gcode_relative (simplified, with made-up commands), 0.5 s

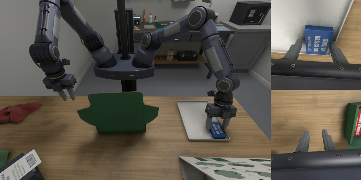R 513 -211 1021, 0 0 -100, -7 100 0, 30. L 571 500 886, 34 0 -94, -1 100 0, 65. Base. Camera 916 135 1422, -76 -5 -65, -4 100 -2

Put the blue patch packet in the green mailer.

T2 G91 G1 X1.8 Y-1.5 Z-6.9 A0.0 B0.0 C0.0 S62.4
